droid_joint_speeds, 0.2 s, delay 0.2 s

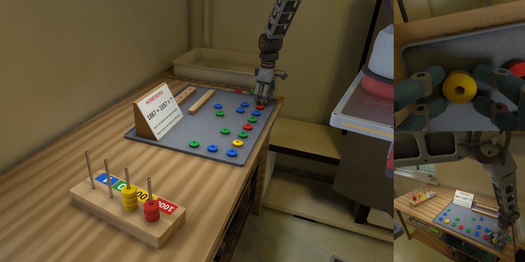R joints 41 76 75 0 30 -133, 644 -422 22, -1 0 -100, -2 100 0, 27, tips 19 -21 146, 18 22 146, -18 22 146, -18 -22 146. Torso joints 578. Base. Camera 178 822 587, 48 -73 -49, -83 -55 1

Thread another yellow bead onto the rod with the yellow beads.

[0.00, 0.00, 0.00, 0.00, 0.00, 0.00, 0.88, 0.000, 0.013, 0.000, 0.000, -0.012, 0.000, 0.000, -0.015, 0.000, 0.000, 0.012, 0.000, 0.000, 0.000, 0.000, 0.00]
